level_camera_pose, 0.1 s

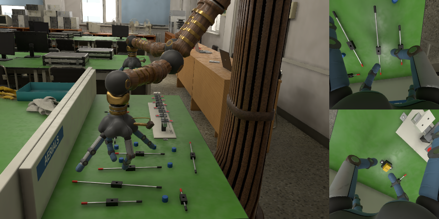R -209 461 1975, 1 100 0, -3 0 -100, 52, tips 0 -40 179, 146 0 158, 0 32 179, -146 0 157. L -142 498 909, 0 100 0, 64 0 -77, 50, tips 0 39 179, 146 0 157, 0 -31 179, -146 0 157. Base. Camera 624, 1 31 95, 100 -4 0
R448615744501600500497500400052t500500500i500500500m500500500r500500500 L465625477500600500564500423050t500500500i500500500m500500500r500500500 B500500500

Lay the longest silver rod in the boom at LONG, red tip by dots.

R448615744500600500497500400038t500508500m500494498 L463630480500600500537500407037t500491500i499500500m500506498r501500500
